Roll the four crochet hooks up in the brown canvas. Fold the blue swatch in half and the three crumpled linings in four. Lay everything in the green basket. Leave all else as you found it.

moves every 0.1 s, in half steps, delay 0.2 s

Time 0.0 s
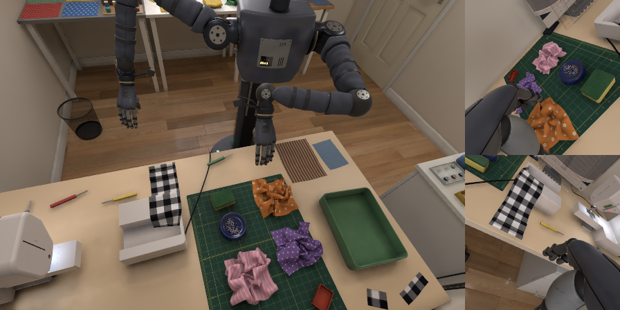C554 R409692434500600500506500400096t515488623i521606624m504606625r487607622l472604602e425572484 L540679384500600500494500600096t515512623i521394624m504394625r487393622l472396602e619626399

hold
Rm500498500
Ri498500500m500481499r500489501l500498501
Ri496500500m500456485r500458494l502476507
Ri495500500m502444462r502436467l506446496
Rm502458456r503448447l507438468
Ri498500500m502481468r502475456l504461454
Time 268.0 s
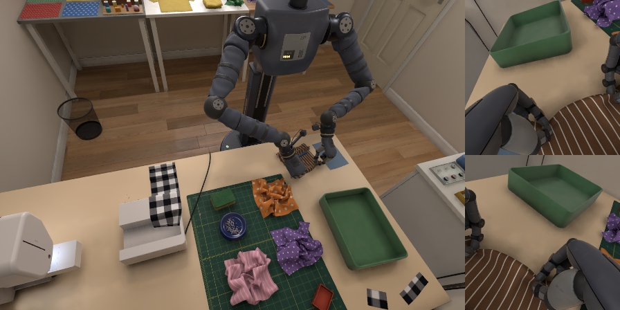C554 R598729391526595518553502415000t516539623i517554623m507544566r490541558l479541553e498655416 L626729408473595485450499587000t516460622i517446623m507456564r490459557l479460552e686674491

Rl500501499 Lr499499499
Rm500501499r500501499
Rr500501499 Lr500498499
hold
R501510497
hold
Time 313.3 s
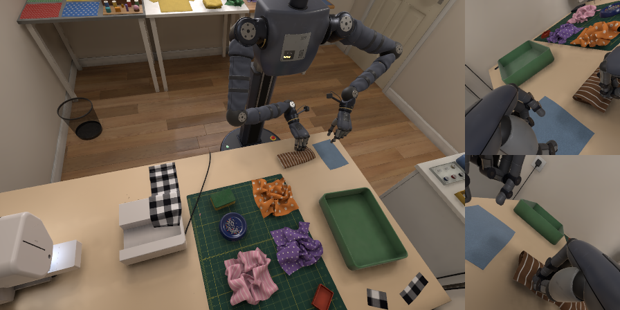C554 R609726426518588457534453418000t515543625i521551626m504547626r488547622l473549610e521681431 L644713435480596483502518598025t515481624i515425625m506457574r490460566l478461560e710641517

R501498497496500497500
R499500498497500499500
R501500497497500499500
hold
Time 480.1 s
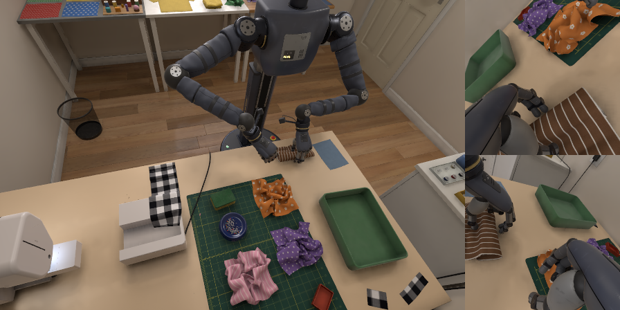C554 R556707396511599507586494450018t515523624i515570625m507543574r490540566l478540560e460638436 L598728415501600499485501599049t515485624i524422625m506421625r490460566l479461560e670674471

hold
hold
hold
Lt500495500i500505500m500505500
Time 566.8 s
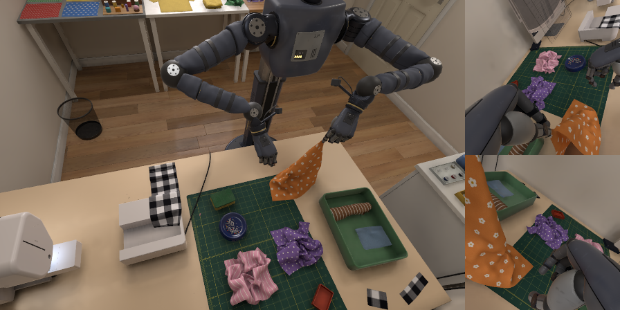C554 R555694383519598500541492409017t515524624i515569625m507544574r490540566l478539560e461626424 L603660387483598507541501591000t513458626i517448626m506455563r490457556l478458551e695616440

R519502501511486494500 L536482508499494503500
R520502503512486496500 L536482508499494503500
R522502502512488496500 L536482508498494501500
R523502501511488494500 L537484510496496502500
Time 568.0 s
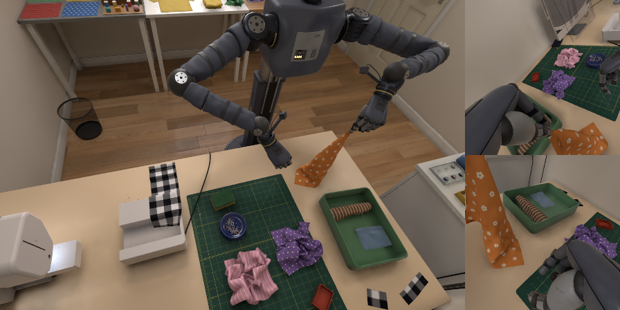C554 R570696385525593528565505425017t515524624i515569625m507544574r490540566l478539560e469628414 L627650392478598500529507596000t513458626i517448626m506455563r490457556l478458551e711611462

R512502501504496498500e510496488 L513498504500498500500
Re504500495
hold
hold
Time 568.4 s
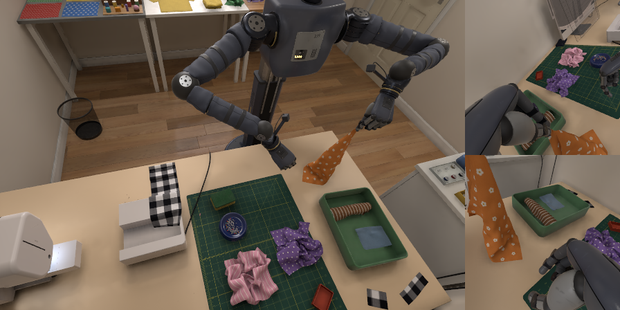C554 R574697385525591534570507429017t515524624i515569625m507544574r490540566l478539560e472628410 L632649393477597499526507596000t513458626i517448626m506455563r490457556l478458551e714611467

hold
hold
hold
Lt506480493
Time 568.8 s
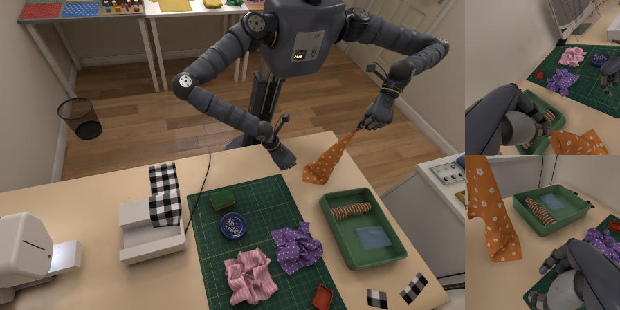C554 R574697385525591534570507429017t515524624i515569625m507544574r490540566l478539560e472628410 L632649393477597499527507596000t511457625i517449625m506455563r490457556l478458551e714611467

L500500500
hold
Lt505500499i500499500m500501503r500501502l500501502
Lm500501507r500502505l501502505
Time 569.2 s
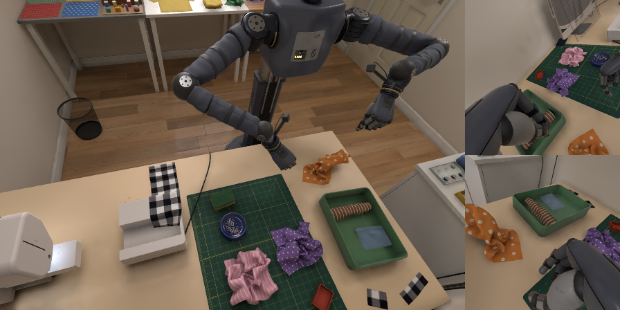C554 R574697385525591534570507429017t515524624i515569625m507544574r490540566l478539560e472628410 L632649393477597499527507596000t510457625i517450625m506455562r490457556l478458551e714611467

Lm500501508r500502507l501502506
Lt504491497i501508497m500500502r500500502l501500502
Lt503493498i501506498l500499499
Lm500500498
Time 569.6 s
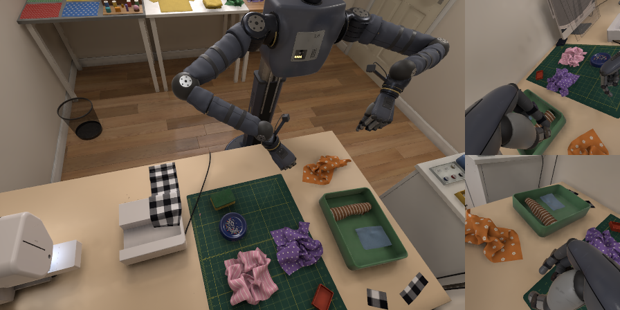C554 R574697385525591534570507429017t515524624i515569625m507544574r490540566l478539560e472628410 L632649393477597499527507596000t512459625i517448625m506456569r490459562l479461556e714611467

hold
Lt503497499i501500500m500500502
Lt502512502i499484503m500503514r500503508l501501502
Lt499533502i500463503m498485542r499500533l502505517
Lt502542501i502453499m497454553r497470558l500492543
Lt502539498i504466497m498443541r496438552l495458551
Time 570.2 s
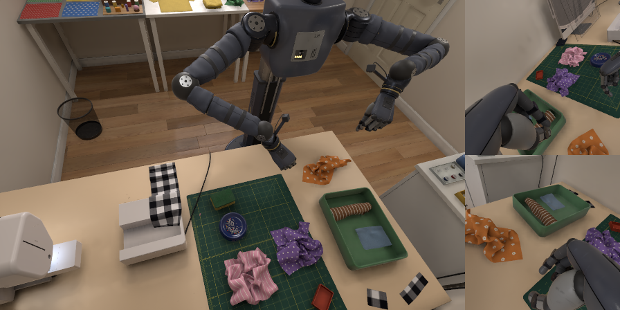C554 R574697385525591534570507429017t515524624i515569625m507544574r490540566l478539560e472628410 L632649393477597499527507596000t514463625i517441627m506459576r490461564l479460556e714611467

Lt502527496i504484497r498440529l492436532
Li502488497m500480502r500464505l493446507
Li501490497m500488499r501486498l498474495
Lr500492498l499490495
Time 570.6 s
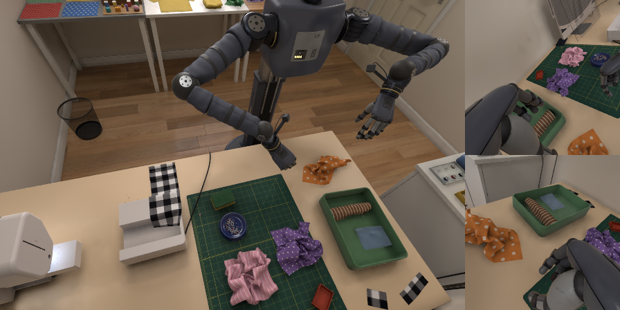C554 R574697385525591534570507429017t515524624i515569625m507544574r490540566l478539560e472628410 L632649393477597499527507596090t515508624i520403627m504404626r487404624l474414609e714611467

Lm500494500r500494499l500494497
Rt500497501i500504501m500500503r500500501
Rt499488502i500514502m499502518r500499509l501499503
Rt500475501i502526501m497522541r498507535l502498519
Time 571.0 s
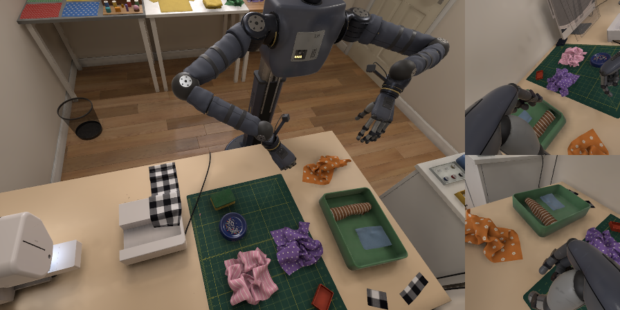C554 R574697385525591534570507429017t515524624i515569625m507544574r490540566l478539560e472628410 L632649393477597499527507596096t515512623i521397625m504394625r487393622l472396603e714611467

Rt500469498i503527499m497545546r496537553l498517543
Rt501475497i506522497m498554532r495562545l493553543
Rm500541512r498554522l490563524
Rm501523501r502534502l495544503
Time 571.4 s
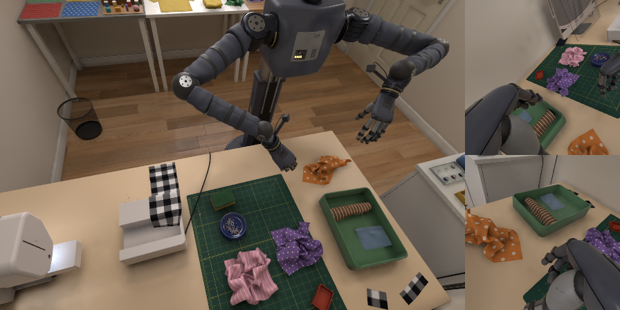C554 R574697385525591534570507429073t515497625i517597626m503573621r487557612l479543592e472628410 L632649393477597499527507596096t515512623i521397625m504393625r487393622l472395602e714611467

Rm501510499r502514498l499521493
Ri500501500l501509496
Rm500502500
Rt500511501i500491501m500492500r500493500l501494503 L501502502t500488501i500507500m500508500r500508500l500505503
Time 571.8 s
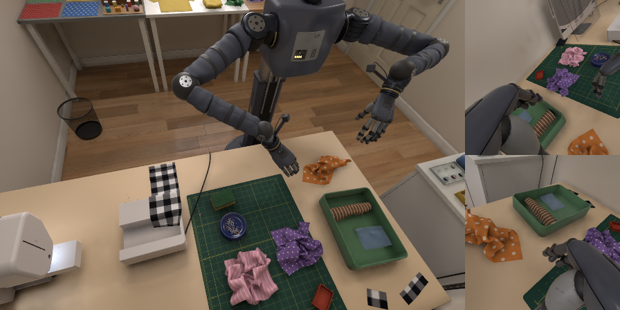C554 R574697385525591534570507429096t515488623i521605624m504605625r488605622l472600604e472628410 L632649393477597499527507596096t515512623i521397625m504393625r487393622l472395602e714611467

Rt500516501i500488501m500488500r500489500l501490505 L505508504t500484501i500511500m500512500r500512500l500509505
Ri500487500m500488500r500489500l500490505 L508518507t500485501i500512500m500512500r500511500
Rt499512500i500490500m500488500r500489500l500489503 L512528510501498497500t500488500i500511500m500512500r500511500l501509504
Rt499513500i500489500m500488500r500489500l500489502 L516536514500498496500t500487500i500512500m500512500r500511500l501510503
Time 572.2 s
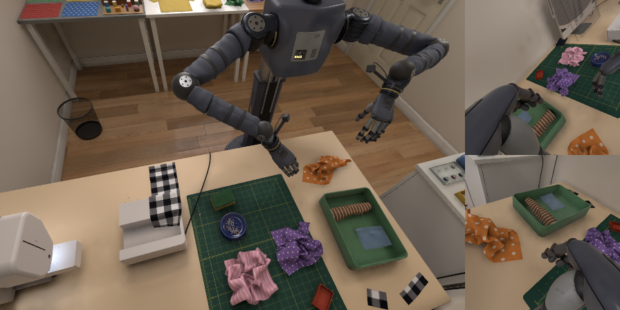C554 R574697385525591534570507429080t516500624i521595626m504597625r488598622l473595607e472628410 L633651394477597499526507596080t515500624i521406625m504403625r487402622l472402606e714611468

Rt500514500i500488500m500488500r500489500l500488501 L518544518500498496500t500487500i500512500m500512500r500511500l500511502
Rt500512500i500489500m500488500r500489500l500489500 L519550519503496496500t500488500i500511500m500512500r500512500l500511501
Rt500509500i500489500m500488500r500488500l500491500 L519552519503496496500t500491500i500510500m500512500r500512500l500512500
Rt500501500i500499500m500499500r500492500l500498500 L521552518500498496500t500498500i500505500m500507500r500511500l500510500
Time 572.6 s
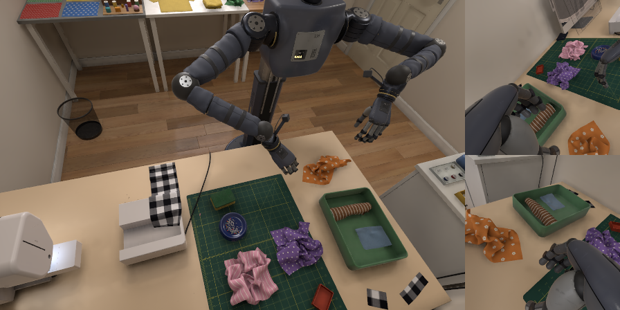C554 R574697385525591534570507429051t515515624i521581626m504583625r488584622l472581610e472628410 L636659397480598499525506597052t515485624i521420625m504417625r488415622l473415609e715615473

Rt501506499i500496499m500499499r500493500l500498500 L522552520500498496500t500498500i500504500m500505500r500505500l500504500
Rt500498500i500499500m500499500 L522550520502496495500t500500499m500501500r500503500l500502500
Rt500504499i500495499m500496499 L521550518t500494499i500504499m500502499l500501500
Rt499500500i500499500m500499500 L521552518503498496500t500499500i500501500m500501500e503506519
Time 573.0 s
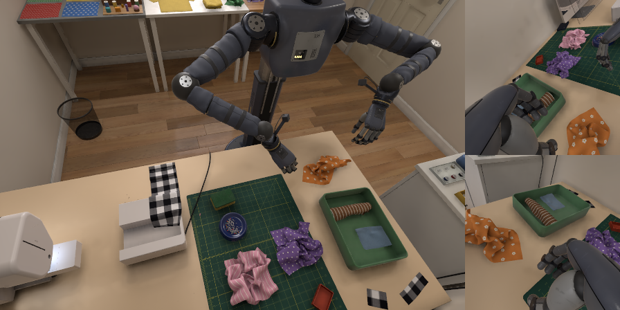C554 R574697385525591534570507429041t515520624i521576625m504577625r488575622l472576610e472628410 L641669400483598499523505597038t515480624i521427625m504426625r488427622l472425609e716617477

Rt500502500i500499500 L521552518502498495500t501494499i500503499m500502499
Rt501507499i500497500m500499500 L521550518500496496500t500500501i501500500m500500501
Rt500499500i500501500m500501500 L520550521502496495500t500501500i500499500m500501500
Rt500505499i500498500m500498500 L520550521t500503501i500498501
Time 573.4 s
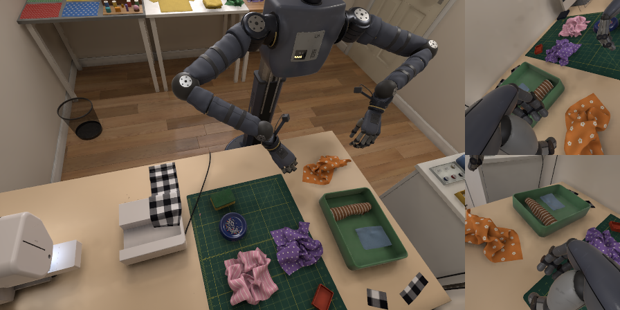C554 R574697385525591534570507429036t515523624i521572625m504575625r488572622l472574609e472628410 L646681405486599500521503598031t515475624i521430625m504428625r488428622l472426609e717620483

Rt500496501i500501501m500497501 L521550518503498496500
L521550518502496495500
L517542516
L514534513501498497500
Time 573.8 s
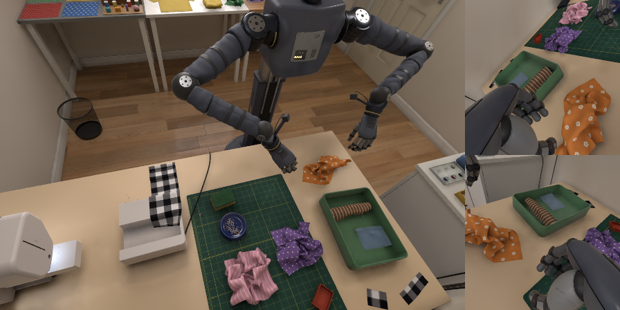C554 R574697385525591534570507429032t515525624i521571626m504572625r488572622l472574609e472628410 L650692409489599501519501598034t515478624i521429626m504429625r488428622l472426609e717623486

L509522509
L505514506
hold
L500502500
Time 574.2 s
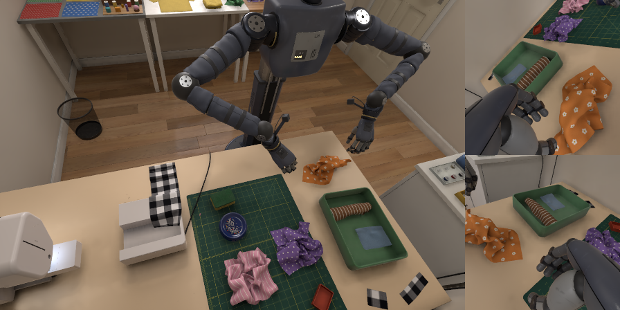C554 R574697385525591534570507429034t515522624i521572626m504571626r488572622l472574609e472628410 L653699411491600502518500598034t515478625i521429626m504429625r488428622l472426609e717625488

hold
hold
L503504501499498498500t500502500i500498500m500498500r500498500l500498500
L506508499499496498500
L511514499501494497500r500499500
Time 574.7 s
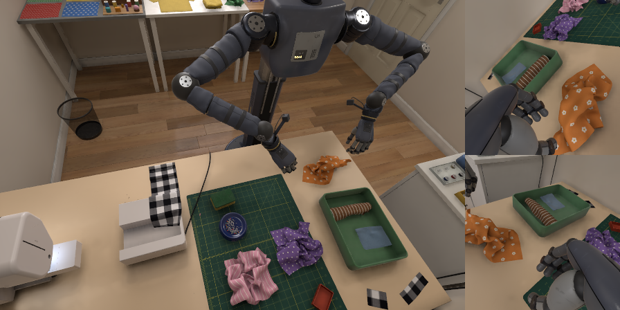C554 R574697385525591534570507429034t515522624i521572626m504571626r488572622l472574609e472628410 L653699412491600502518500598034t515478625i521429626m504429625r488428622l472426609e717625488

L515520499501492497500
L519526497500490496500
L519532497500488496500
L520534499500488496500
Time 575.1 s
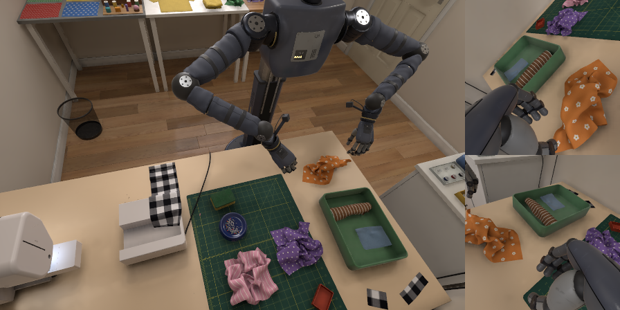C554 R574697385525591534570507429034t515522624i521572626m504571626r488572622l472574609e472628410 L656703411493600501513500599038t515479625i521427626m504427625r488426622l472424609e716627488

L516536501499488494500
L513536500499488494500
L511538499500488496500e493518490
L508538498498488496500e492518489
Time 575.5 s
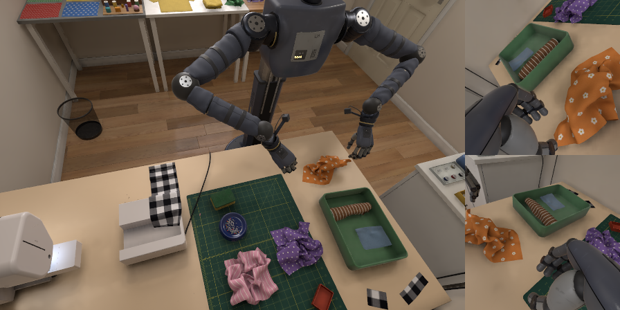C554 R574697385525591534570507429034t515522624i521572626m504571626r488572622l472574609e472628410 L660711411497600501504499600038t515480625i521427626m504427625r488426622l472424609e715631488

L504540498498490496500
L500542500500494496500
L500538500
L498534501500500500500
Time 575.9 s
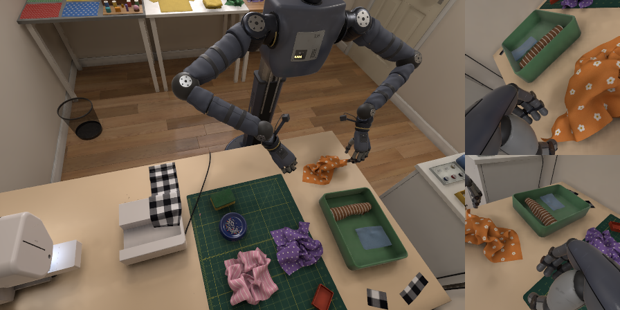C554 R574697385525591534570507429034t515522624i521572626m504571626r488572622l472574609e472628410 L662718410499600500496500600038t515480625i521427626m504427625r488426622l472424609e713635486

L501528502
L501522502
L500514500
hold
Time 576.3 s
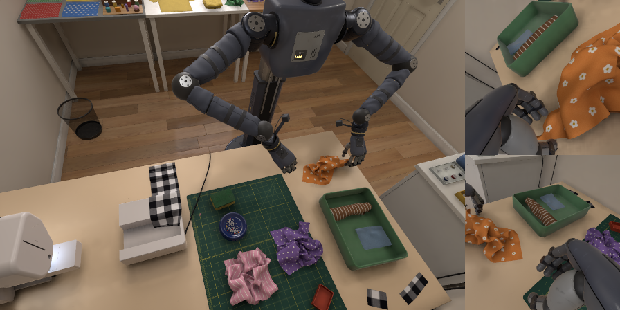C554 R574697385525591534570507429034t515522624i521572626m504571626r488572622l472574609e472628410 L662726411500600500496500600038t515480625i521427626m504427625r488426622l472424609e711639485

L500502500
hold
hold
Lt500495500i500505500m500504500r500505500l500504500
Lt500494500i500506500m500505500l500505500
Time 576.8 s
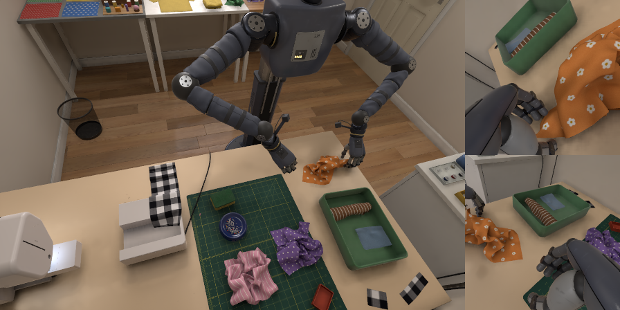C554 R574697385525591534570507429034t515522624i521572626m504571626r488572622l472574609e472628410 L662728411500600500496500600038t515480625i521427626m504427625r488426622l472424609e711640485

Lt500494500i500506500r500506500
Lt500495500i500506500m500505500r500506500l500505500
Lt500495500i500506500m500505500r500506500l500505500
Lt500495500i500506500m500505500r500506500l500505500
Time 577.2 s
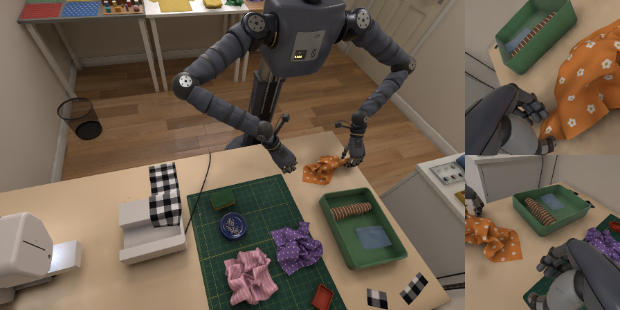C554 R574697385525591534570507429034t515522624i521572626m504571626r488572622l472574609e472628410 L662728411500600500496500600025t515473625i521433626m504432625r488433622l472429609e711640485

Lt500496500i500507500m500505500r500506500l500506500
Lt500495500i500507500m500505500r500506500l500506500
Lt500495500i500507500m500505500r500506500l501506500
Lt500495500i500507499m500505500r500506500l501506500
